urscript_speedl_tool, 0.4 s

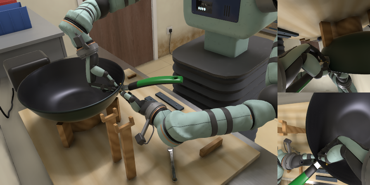R -98 380 600, 83 46 -31, -51 86 -9, 0, tips 12 34 104, 18 40 105, 3 40 104. L -81 394 600, -74 -55 38, 4 -61 -79, 0, tips 15 -29 90, 16 -45 91, 5 -37 61. Base. Camera 1397, -4 56 83, 100 7 0

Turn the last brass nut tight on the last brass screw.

speedl(in_tool([0.000, 0.000, 0.000, 0.00, 0.00, 0.00]), a=5) # right
rq_move(255) # right
set_thumb([0.000, 0.000, 0.000]) # right
set_index([0.000, 0.000, 0.000]) # right
set_middle([0.000, 0.000, 0.000]) # right
speedl(in_tool([0.003, -0.005, -0.002, 0.32, -0.26, 1.55]), a=5) # left
rq_move(255) # left
set_thumb([-0.001, -0.006, -0.003]) # left
set_index([0.001, 0.007, -0.003]) # left
set_middle([0.001, 0.000, -0.007]) # left
set_base([0.000, 0.000, 0.000])
